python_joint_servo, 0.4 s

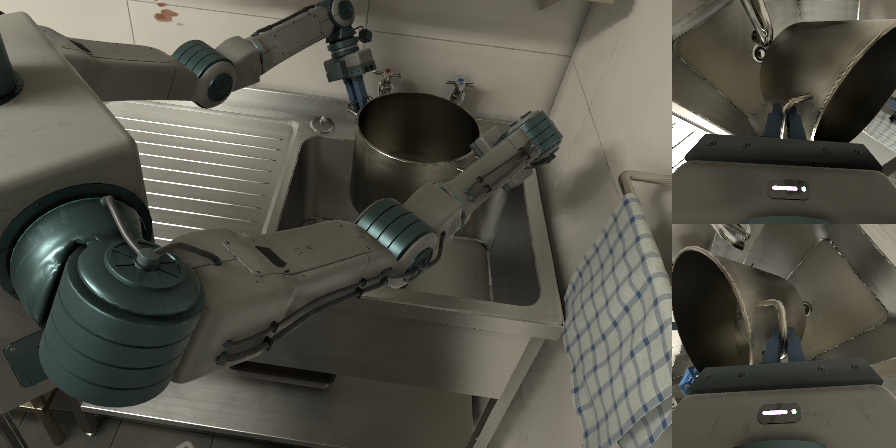R joints 63 -8 33 27 -80 -1, 849 -28 471, 19 52 -83, 16 -85 -50, 9. L joints 62 13 32 39 -98 4, 808 287 465, 3 -55 -84, 18 -82 54, 9. Torso joints 923. Camera 22 -548 1197, 48 54 -69, 79 -61 7
right.servo_j([1.093, -0.140, 0.574, 0.463, -1.399, -0.011])
right.gripper.move(0.009)
left.servo_j([1.091, 0.219, 0.555, 0.681, -1.703, 0.063])
left.gripper.move(0.009)
torso.move(0.923)

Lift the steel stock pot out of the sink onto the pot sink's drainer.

right.servo_j([1.050, -0.144, 0.677, 0.491, -1.460, -0.001])
right.gripper.move(0.000)
left.servo_j([1.015, 0.239, 0.729, 0.717, -1.769, 0.135])
left.gripper.move(0.000)
torso.move(0.924)
